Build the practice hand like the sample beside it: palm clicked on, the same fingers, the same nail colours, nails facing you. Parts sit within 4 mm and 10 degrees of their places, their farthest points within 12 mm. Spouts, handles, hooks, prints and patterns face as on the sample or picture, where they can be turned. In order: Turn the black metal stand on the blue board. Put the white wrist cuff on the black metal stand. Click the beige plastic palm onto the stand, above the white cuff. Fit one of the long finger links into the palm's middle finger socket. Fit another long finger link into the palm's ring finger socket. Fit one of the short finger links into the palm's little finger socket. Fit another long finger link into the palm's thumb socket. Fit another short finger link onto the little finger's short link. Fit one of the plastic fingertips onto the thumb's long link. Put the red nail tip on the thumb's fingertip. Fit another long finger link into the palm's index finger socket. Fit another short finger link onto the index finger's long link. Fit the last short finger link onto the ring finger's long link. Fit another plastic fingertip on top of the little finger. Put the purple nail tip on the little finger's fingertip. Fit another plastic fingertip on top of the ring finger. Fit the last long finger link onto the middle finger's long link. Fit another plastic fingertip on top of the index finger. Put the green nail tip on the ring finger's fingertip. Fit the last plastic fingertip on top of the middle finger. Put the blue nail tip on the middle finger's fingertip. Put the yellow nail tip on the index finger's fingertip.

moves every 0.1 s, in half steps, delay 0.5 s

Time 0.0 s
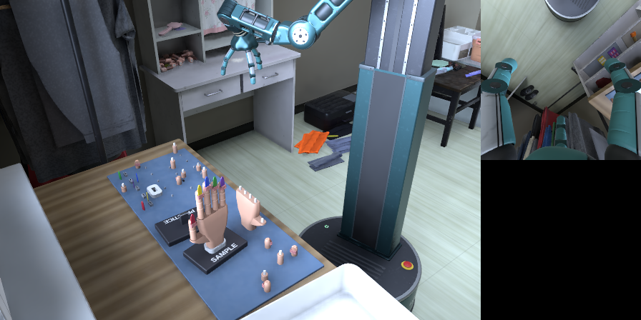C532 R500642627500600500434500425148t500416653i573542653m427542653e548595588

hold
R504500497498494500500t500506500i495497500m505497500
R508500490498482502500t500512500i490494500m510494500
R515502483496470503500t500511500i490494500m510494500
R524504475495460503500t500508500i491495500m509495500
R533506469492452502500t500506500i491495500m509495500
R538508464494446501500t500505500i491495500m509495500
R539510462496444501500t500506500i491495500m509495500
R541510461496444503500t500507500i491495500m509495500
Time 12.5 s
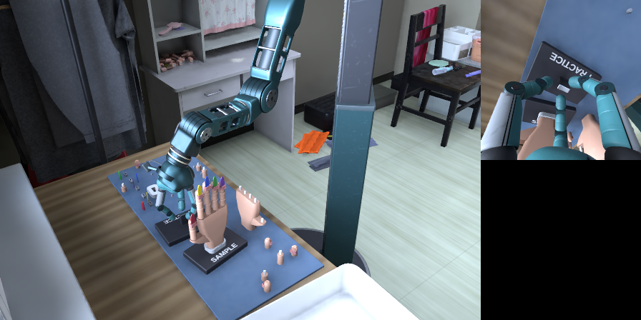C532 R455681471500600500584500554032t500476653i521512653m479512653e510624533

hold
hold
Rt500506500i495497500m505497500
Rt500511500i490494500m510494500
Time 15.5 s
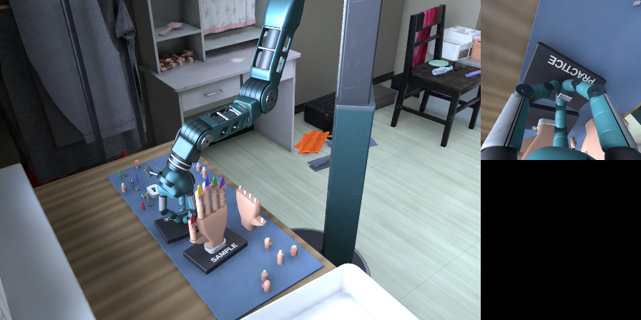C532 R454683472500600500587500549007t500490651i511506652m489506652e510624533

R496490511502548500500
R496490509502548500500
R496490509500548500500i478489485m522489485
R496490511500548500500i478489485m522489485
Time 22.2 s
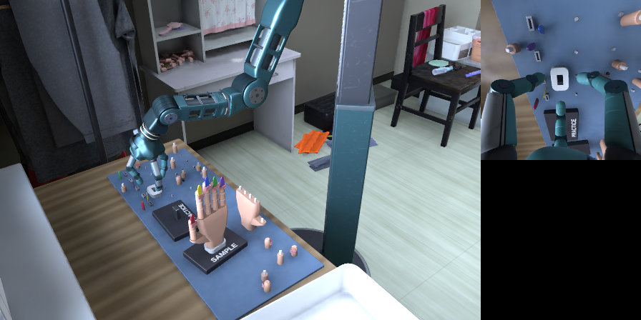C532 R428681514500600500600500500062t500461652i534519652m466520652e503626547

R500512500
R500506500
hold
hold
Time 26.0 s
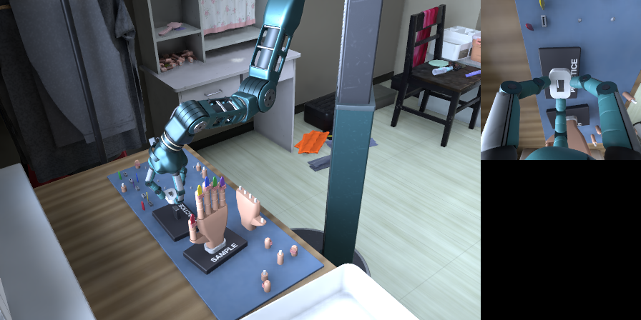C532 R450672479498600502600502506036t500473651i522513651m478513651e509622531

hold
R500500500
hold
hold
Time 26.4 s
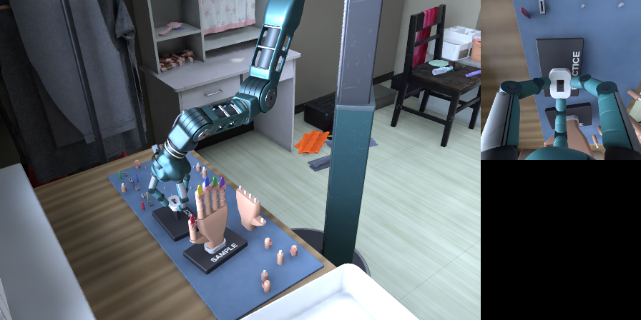C532 R451674477499600502600501506036t500473651i522513651m478513651e509622530

R500506498500498500500
R500512498
R500512500
R500508500i488492494
R500508500
R500510500
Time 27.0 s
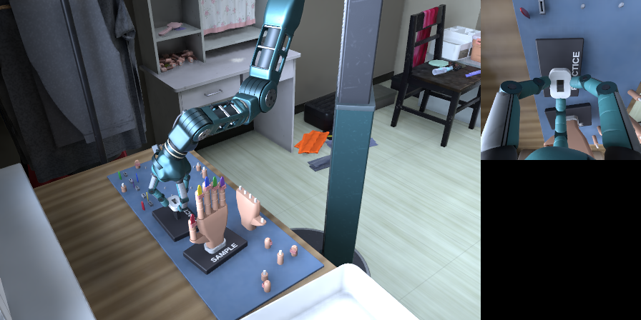C532 R451675477499600501600501506036t500473651i522513651m478513651e509622530

hold
hold
hold
hold
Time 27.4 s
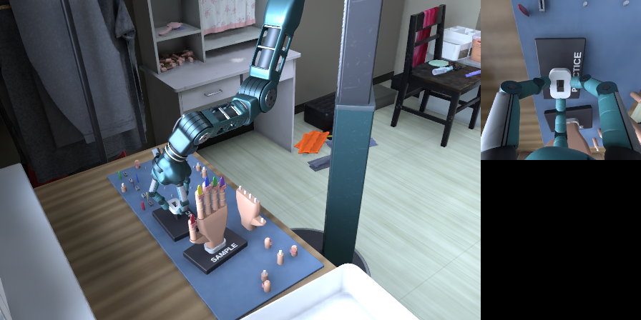C532 R451677477499600502600501507036t500473651i522513651m478513651e509622530

Ri488492495
Ri488492495
Ri488492495
Ri488492494
R500502500i488492494m511493496
R500514500i488492494
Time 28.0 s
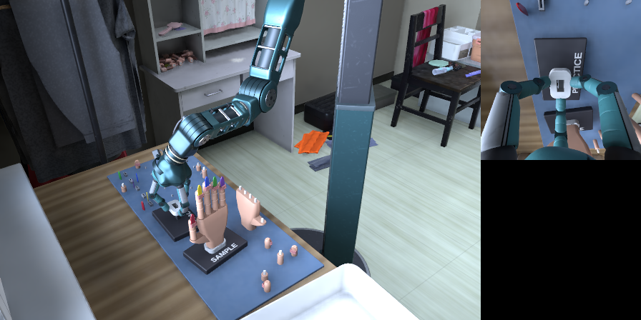C532 R451678477499600502600501507036t500473651i522513651m478513651e509622530

R500524500i488492495
R500528500i489492495
R500526500i489492495m511493495
R500520500i489492495m510494496
R500512500i489492495
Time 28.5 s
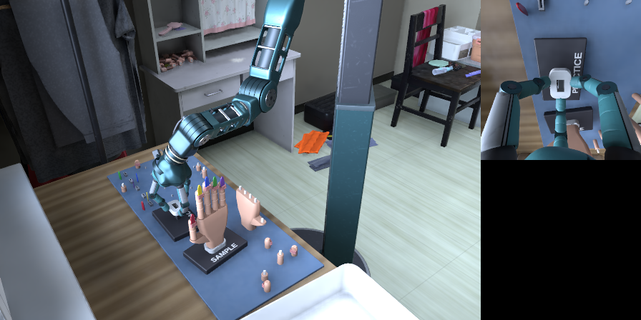C532 R451678477499600502600501507036t500473651i522513651m478513651e509622530

R500506500i489492495
Ri489492495
Ri489492495
Ri489492495
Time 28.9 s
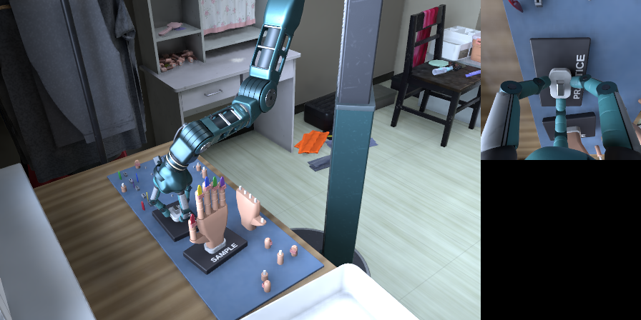C532 R451684477499600502600501507036t500473651i522513651m478513651e509622530

Ri489492495
Ri489492495
Ri489492495
Ri489492495
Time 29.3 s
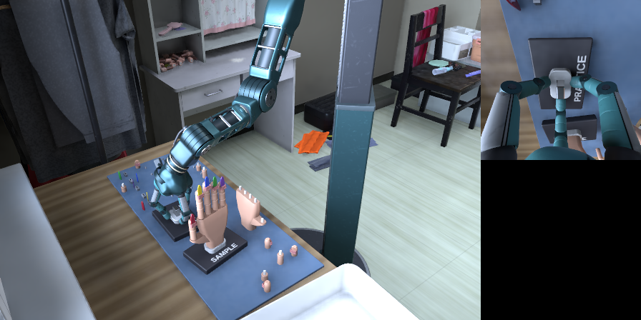C532 R451685477498600501600501507036t500473651i522513651m478513651e509622530

Rt500507498i492494497m508495497
R500502500t500502499i497498499m503498499
R500500500t500499500i501500500m499500500
Rt500499500m499501500
Rt500499500i501501500m498501500
Rt500498500i502501500m498501500
R500498502t500494500i506504500m494503500
R500482500t500494500i507504500m494503500
R500462500500498500500m495503501
R500440500500492500500t500498501
R506426501500488500500
R533424500500482500500
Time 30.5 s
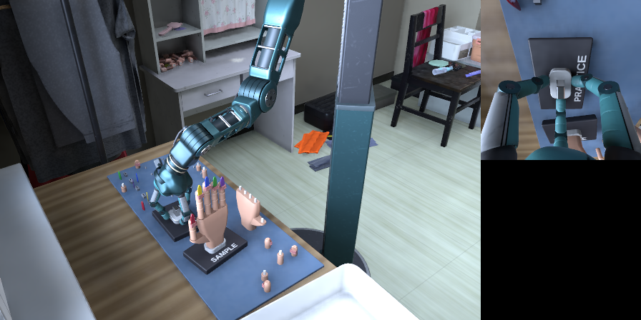C532 R451685477499600502600501507042t500470652i525514652m475514652e509622530

R560434496500476498500
R579444497500474498500
R585452497500476498500
R589460497500476498500
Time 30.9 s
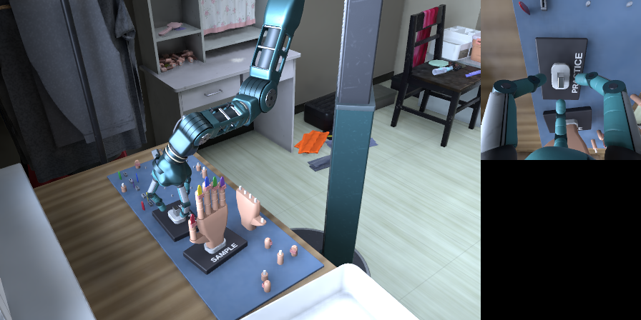C532 R451675477498600501599502511055t500464652i531518652m469518652e509622531

R593466494502474498500
R593476496502474498500
R595486495500476498500
R587494495500478498500
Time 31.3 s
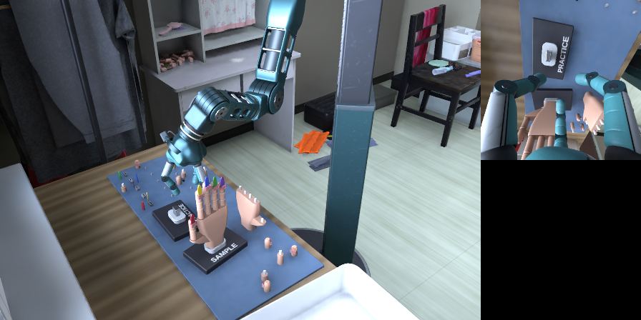C532 R467660476498600500596502529056t500464653i531518652m469518653e517626534

R575500495500482498500
R556510497502486498500
R536516499500492498500
R518516498500496498500
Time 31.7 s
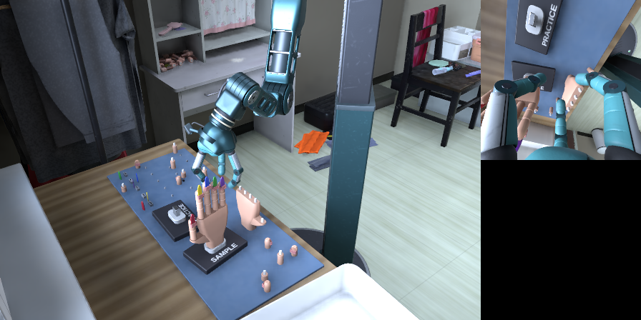C532 R487655475499600500588501547056t500464653i531518652m469518653e524629537

R506512499
R500508500
hold
hold
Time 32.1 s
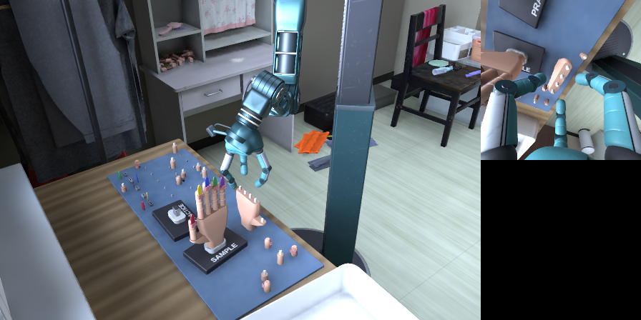C532 R499656474499600500583501556056t500464653i531518652m469518653e528630540

hold
hold
R500520500500498500500t500501500m501499500
R502542500t500504499i496498500m505497499
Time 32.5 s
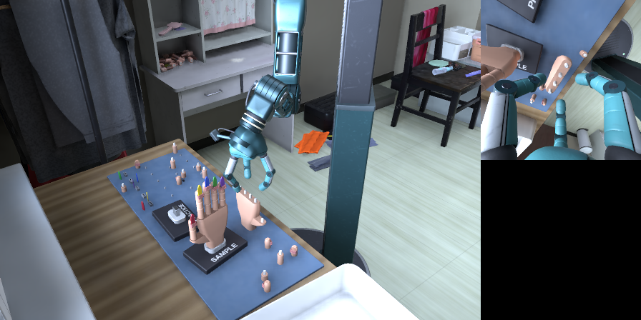C532 R501658474500600500582500557056t500464653i531518652m469518653e529630541

R502550500t500503500i499499501m502499500
R500544500t500502499i498499500m502499499
R500534500t500500501i499500500m499501500
R500522500t500499500
R500510500
hold
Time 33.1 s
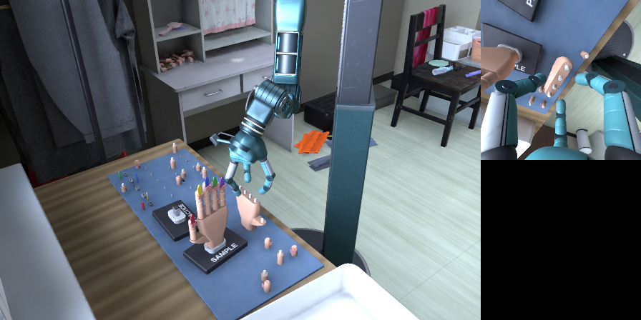C532 R501663474500600500582500557053t500465652i531518652m471517652e530631543

hold
hold
hold
Rt500505500i496498500m504498500
